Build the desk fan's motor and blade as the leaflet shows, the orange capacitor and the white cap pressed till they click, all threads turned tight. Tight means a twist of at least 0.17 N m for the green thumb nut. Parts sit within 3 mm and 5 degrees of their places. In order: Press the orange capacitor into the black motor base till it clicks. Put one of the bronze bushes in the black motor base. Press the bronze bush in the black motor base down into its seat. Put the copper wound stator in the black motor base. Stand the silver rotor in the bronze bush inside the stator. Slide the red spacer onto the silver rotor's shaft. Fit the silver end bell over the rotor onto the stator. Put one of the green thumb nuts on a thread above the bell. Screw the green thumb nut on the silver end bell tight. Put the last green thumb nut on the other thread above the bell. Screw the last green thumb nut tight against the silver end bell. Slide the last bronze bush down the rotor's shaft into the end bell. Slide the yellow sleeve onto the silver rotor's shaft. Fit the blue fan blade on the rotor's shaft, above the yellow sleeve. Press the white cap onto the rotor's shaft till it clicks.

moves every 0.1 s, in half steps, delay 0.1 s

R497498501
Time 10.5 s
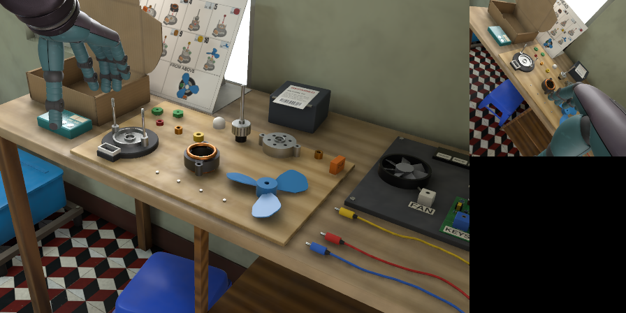C531 R452572402500600500521500598096t515488623i521606624m504606625r487607622l472604602e428456429

hold
Ri501500500r500489501l500498501
Ri502500500m501500500r500458494l502476507
Rm502500500r502436467l506446496
Rm502500500r503448447l507438468
Ri501500500r502476454l504461454
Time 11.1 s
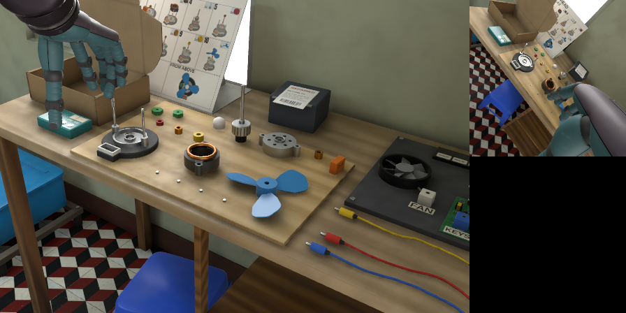C531 R452572402500600500521500598096t515488623i523606624m506606625r489544592l477552599e428456429

Rr501496475l501488464
Rr500500493l500500483
hold
Rr500500498l501500496 B499497500
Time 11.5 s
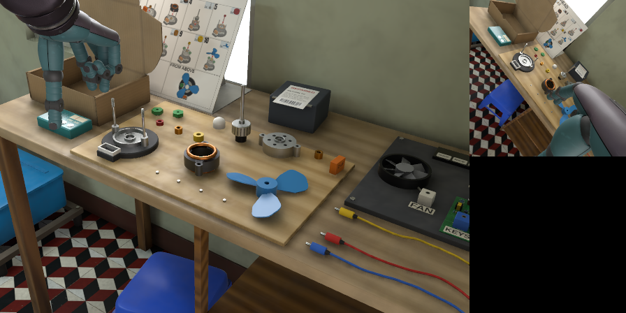C531 R452572402500600500521500598096t515488623i524605624m506606625r490540568l478539561e428456429

B496490500
B492479500
B488468501
B484459501
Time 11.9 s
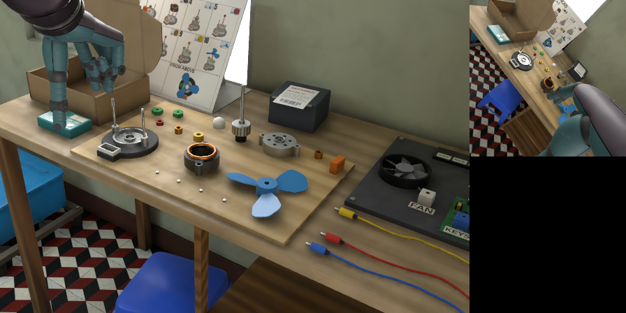C531 R456572399500600500521500598096t515488623i524605624m506606625r490540566l479539559e435456425

B481451501
B479445500
B478441501
B477439501
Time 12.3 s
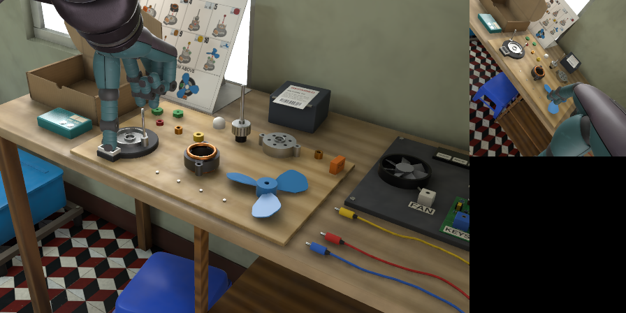C531 R479572384500600500521500598096t515488623i524605624m506606625r490540566l479539559e456456411

B476438501
B476438501
R497500501 B478441501
B480446501
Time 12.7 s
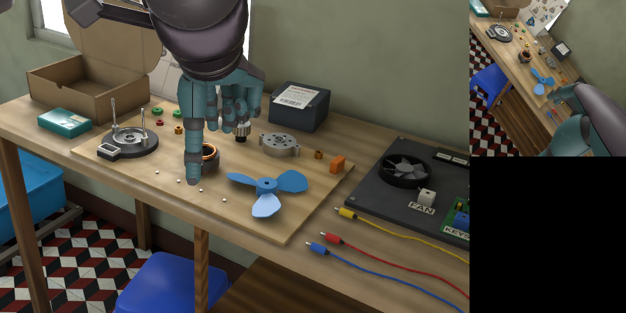C531 R501572371500600500521500598096t515488623i524605624m506606625r490540566l479539559e480456396

B482452500
B484460500
B488469500
B492479501
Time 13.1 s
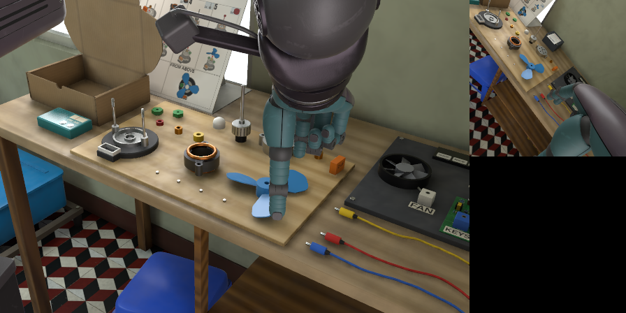C531 R520573359500600500521500598096t515488623i524605624m506606625r490540566l479539559e496456386

B496490501
hold
hold
hold
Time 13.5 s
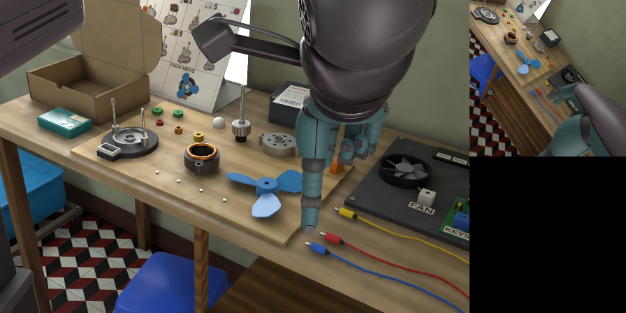C531 R522572358500600500520500598096t515488623i524605624m506606625r490540566l479539559e498456384

hold
hold
hold
hold
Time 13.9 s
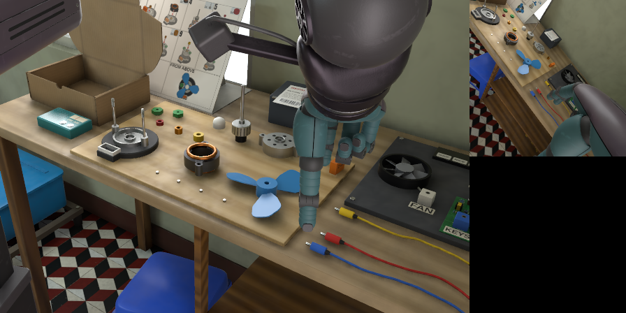C531 R522573358500600500520500598096t515488623i524605624m506606625r490540566l479539559e498456384

R498500504t500501500i500499500m500499500
R501504512500506500500t500512501i500485501m500488500
R505510527500512500500i500485501
R512520550502524501500t500514501i500487500m500488500
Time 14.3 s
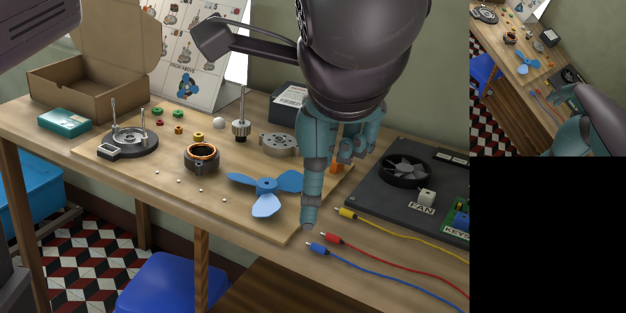C531 R523574360500600500524500597080t515499624i524591625m506596625r490540566l479539559e498456385

R518528570503534499500t500511500i500489500m500488500
R524536586503542499500t500512500i500488500m500488500
R525538593503546499500t500513500i500488500m500488500
R526540596504546500500t500512500i500495500m500488500
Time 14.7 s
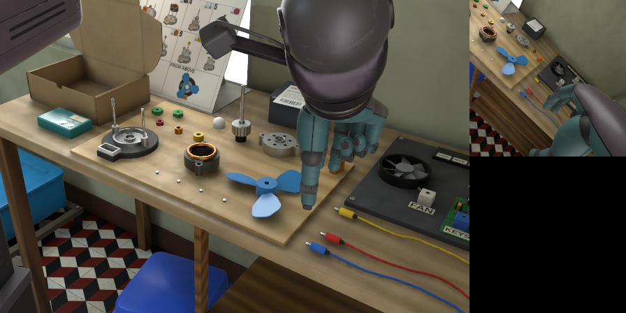C531 R527579372500600502544498590056t515511624i524579625m506583625r490540566l479539559e499456391

R524540595504546500500i500495500m500495500
R525540593502546501500t500502500m500495500
R525540593502546501500t500498500i500499500m500499500
R524540595503546499500t500507499i500496499m500494499r500500499
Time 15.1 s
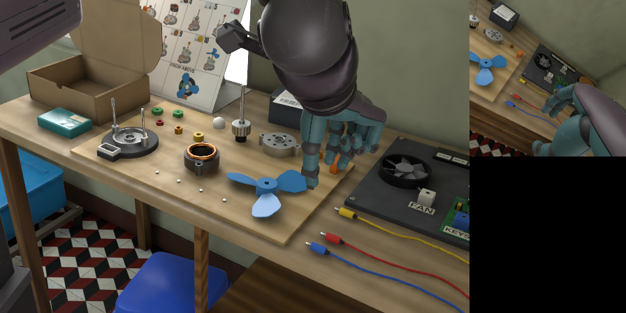C531 R532586388500600504567497575044t515517624i524575625m506576625r490540566l479539559e499457398

R524540595504546500500t500502500i500499500m500498500r500501500
R525540593504548500500t501510499i500495500m500495499r500500499l500500499
R525540593503548499500t500498500i500501500m500501500r500500501l500500501
R525540593503546499500i500501500
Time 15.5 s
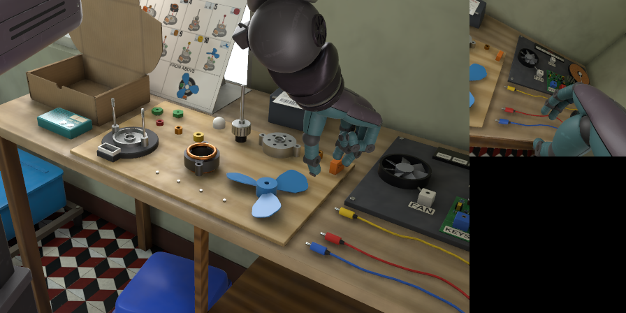C531 R536593404501600506584496553033t516524624i524572625m506572625r490540566l479539559e500460407

R526540596503546499500l500500501
R527540594503546499500
R525540593503548499500
R523540592502548501500
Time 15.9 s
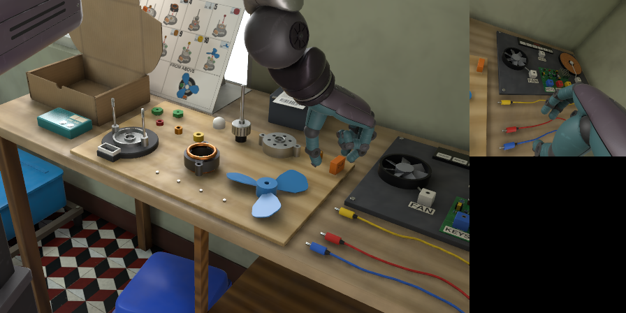C531 R541600421503600507596496529040t515519624i524574625m506574625r490540567l478539560e500466423

R524538591503548499500
R523536588503548499500
R523536583503546499500
R521534578504546500500
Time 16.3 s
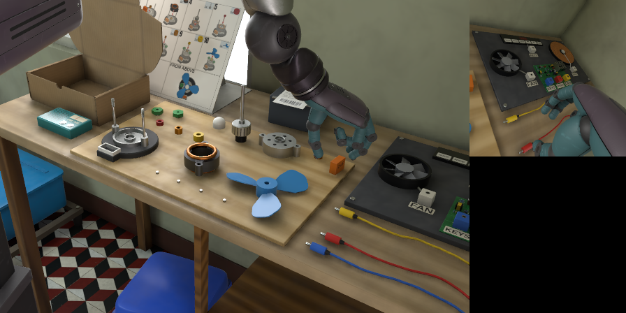C531 R546607436504600508600496501040t515519624i524574625m506574625r490540567l478539560e494473442

R521532574504548500500
R519530568503548499500
R517530563503548499500
R516528560503548499500
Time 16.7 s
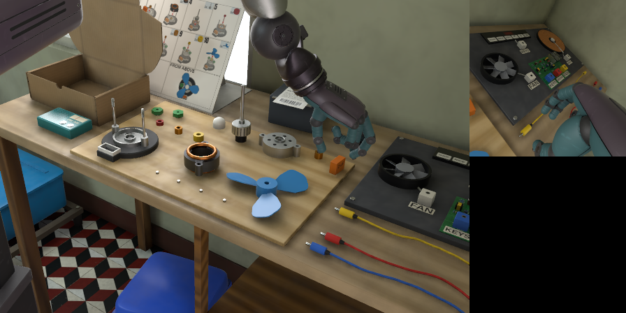C531 R550614449506600508595497470040t515519624i524574625m506574625r490540567l478539560e481485462

R515526558503546499500
R515522558504546500500
R513518557505544498500
R512518554504540500500
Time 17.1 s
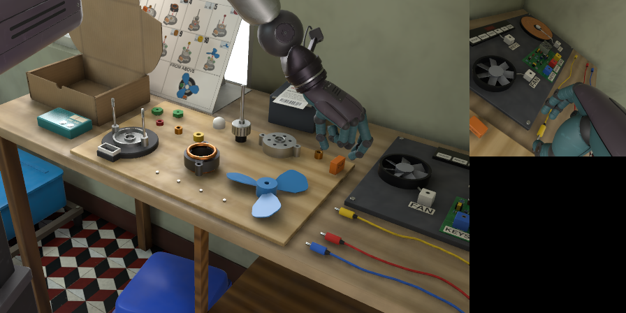C531 R552618457508599509586498448040t515519624i524574625m506574625r490540567l478539560e457510478

R513522552503534499500
R517532559500524500500
R521542569
R524552577
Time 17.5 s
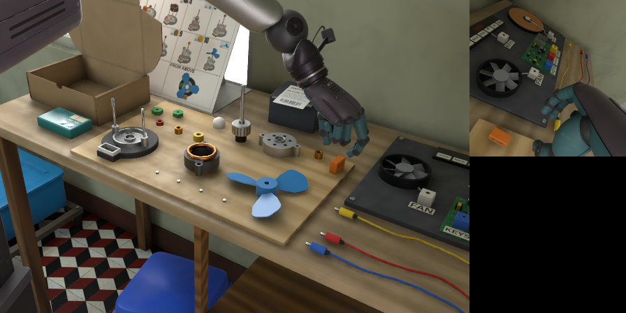C531 R555623468509599508576498436040t515519624i524574625m506574625r490540567l478539560e451528477

R522556572
R515554549
R506544525
R501528507
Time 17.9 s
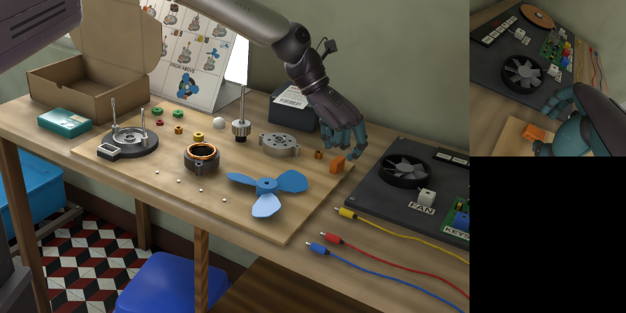C531 R558632478509599507576498435040t515519624i524574625m506574625r490540567l478539560e455538472

hold
hold
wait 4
R499496497
hold
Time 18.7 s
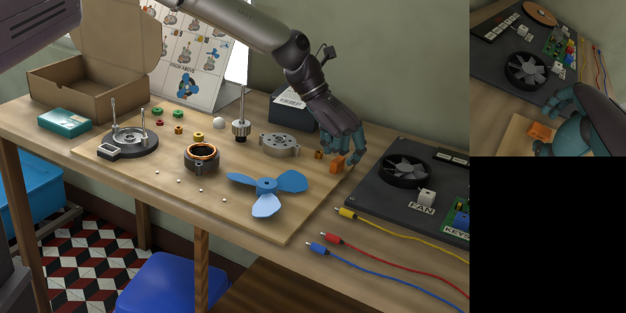C531 R558634478509599508576498435040t515519624i524574625m506574625r490540567l478539560e456539471

hold
hold
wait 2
Re510488502
Rt500504500i500497500m500497500e512480503
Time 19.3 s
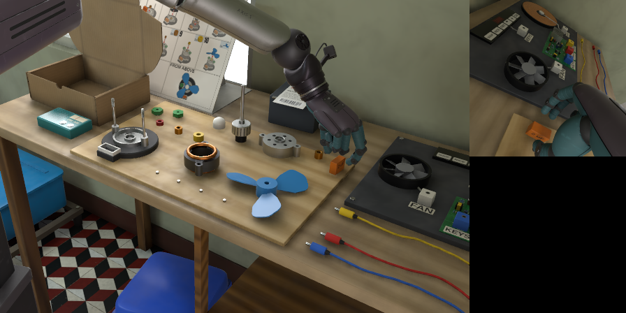C531 R558633478509599508576498435040t515519624i524574625m506574625r490540567l478539560e456538471

R499506497t500505500i500495500m500496500
R497518496m500496500
R495524496t500504500i500496500m500496500
R497524496t500503500i500496500m500496500
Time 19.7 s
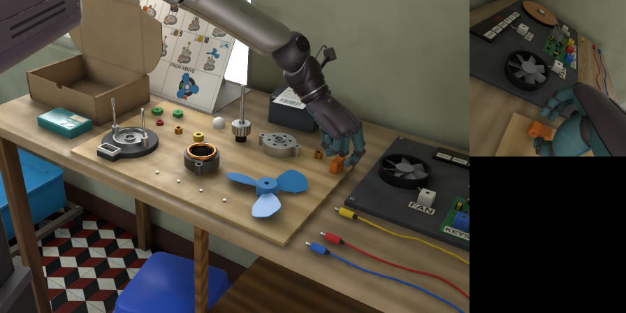C531 R558636478509599508576498435029t515525624i524568625m506569625r490540567l478539560e458538471

R498516495t500503500i500496500m500496500
Rt500503500i500495500m500496500
Rt500503500i500495500m500496500
Rt500504500i500495500m500496500
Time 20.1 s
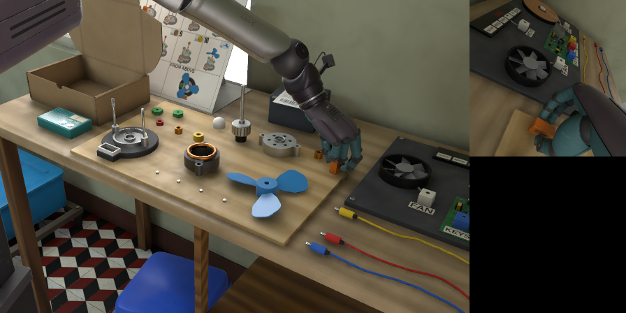C531 R558638478509599508576498435022t515527624i524563625m506564625r490540567l478539560e458540470

Ri500495500m500496500
Rt500504500i500495500m500496500
Rt500504500i500495500m500496500
Rt500499500i500499500m500496500
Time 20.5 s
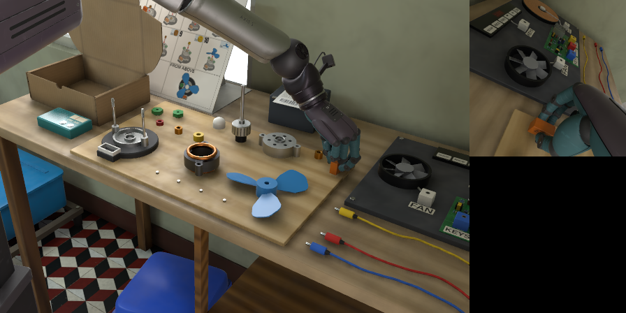C531 R558638477509599508576498435014t515530625i524558626m506560625r490540567l478539560e458540470

Rt500501500i500498500m501500500r500500499
Rt500506499i499497499m500499499l501500499
Rt501512497i499495498m500498498r500500497l501500497
Rt501513497i499494498m500496498r500500497
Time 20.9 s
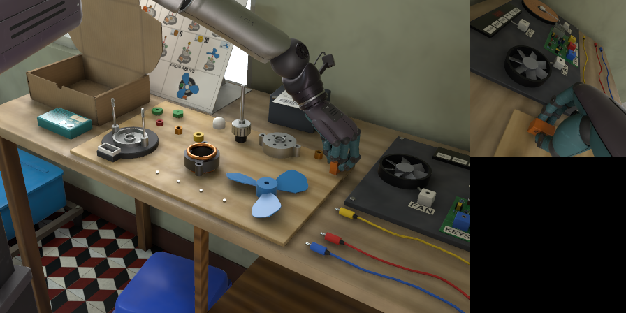C531 R558638478509599508576498435013t515531624i524558626m506560625r490540565l479539559e458540470

R498494499t501511497m500495498r500500497
R498482499t501511497i499493498m500494498r500500497l501500497
R487470500r500500497
R459458503r500500497
